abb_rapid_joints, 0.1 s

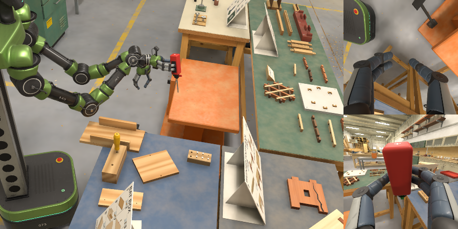R joints -20 41 89 -38 -48 108, 816 -142 1127, 69 -72 10, -73 -67 14, 35, tips 0 -27 145, 12 26 146, -12 25 146. L joints -10 41 80 -6 -88 -161, 710 109 832, -11 -11 -99, 98 16 -13, 34, tips 0 27 145, 12 -25 146, -12 -25 147. Torso joints 438. Base. Camera 213 -1619 2108, 30 71 -64, 95 -31 9
T_ROB_R: MoveAbsJ [-20.0,41.2,89.3,-37.5,-47.5,107.8], vmax, fine, tool0;
T_ROB_R: g_MoveTo 35.2;
T_ROB_R: Set_thumb [0.0,-26.9,144.5];
T_ROB_R: Set_index [11.5,25.6,146.0];
T_ROB_R: Set_middle [-11.5,25.1,145.7];
T_ROB_L: MoveAbsJ [-9.7,41.1,79.6,-6.3,-87.8,-160.5], vmax, fine, tool0;
T_ROB_L: g_MoveTo 34.3;
T_ROB_L: Set_thumb [0.0,26.7,145.3];
T_ROB_L: Set_index [11.5,-24.6,146.5];
T_ROB_L: Set_middle [-11.5,-24.7,146.5];
Set_torso [437.7];
Set_base [0.0,0.0,0.0];

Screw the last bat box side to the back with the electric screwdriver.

T_ROB_R: MoveAbsJ [-13.9,45.2,81.5,-37.6,-42.1,109.2], vmax, fine, tool0;
T_ROB_R: g_MoveTo 20.5;
T_ROB_R: Set_thumb [0.0,5.2,131.4];
T_ROB_R: Set_index [11.5,-3.3,134.1];
T_ROB_R: Set_middle [-11.5,-2.8,133.8];
T_ROB_L: Set_thumb [0.0,27.2,145.4];
T_ROB_L: Set_index [11.5,-24.7,146.4];
T_ROB_L: Set_middle [-11.5,-24.8,146.5];
